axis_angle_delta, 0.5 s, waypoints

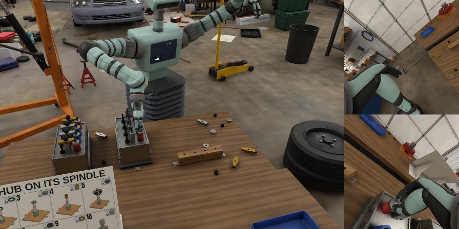R 568 -429 176, 0 0 -100, 81 -59 0, 15, tips 13 25 105, 18 52 106, 3 54 105. L 458 316 536, 0 0 -100, -100 0 0, 81, tips 13 10 103, 18 -89 104, 3 -90 105. Base. Camera 1416 -851 834, -69 48 -53, 57 82 -1

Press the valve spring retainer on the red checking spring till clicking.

right position: 0.0 0.0 -0.6; gripper: 0.8; thumb: 0.0 0.6 -0.2; index: 0.0 -0.4 -0.1; middle: 0.0 -0.1 0.0
left position: 0.0 0.0 0.0
base: 0.0 0.0 0.0
